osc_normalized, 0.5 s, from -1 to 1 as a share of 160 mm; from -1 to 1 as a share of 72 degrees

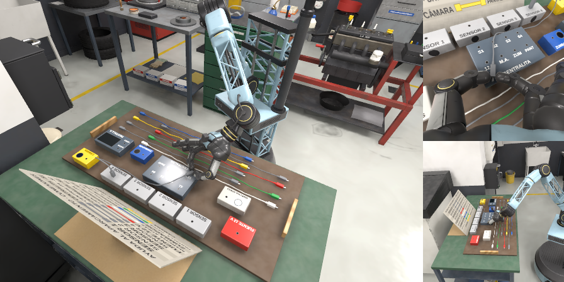R 665 427 51, 74 -8 -67, -7 -100 5, 8, tips 0 -18 159, 30 124 157, 0 14 161, -30 125 157. Base. Camera 933 887 704, -44 -58 -68, -82 56 5

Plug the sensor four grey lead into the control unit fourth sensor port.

[-0.008, -0.004, 0.080, 0.000, 0.000, 0.000, 1.00, 0.000, 0.095, -0.055, 0.000, -0.076, 0.061, 0.000, -0.159, -0.100, 0.000, -0.082, 0.063, 0.000, 0.000, 0.000]
